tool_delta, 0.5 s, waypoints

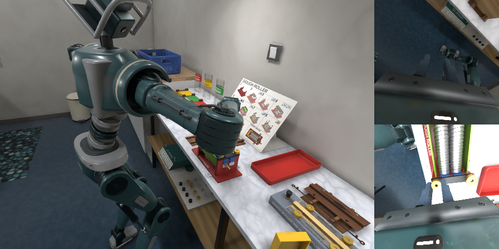R 157 478 645, -2 100 0, 87 1 49, 22. L -315 422 1194, 1 100 0, 73 0 -69, 34. Base. Camera 597, 2 48 88, 100 -4 0

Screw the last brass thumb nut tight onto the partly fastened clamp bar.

R500501504500499634478 L501501500500500500500 B500500500
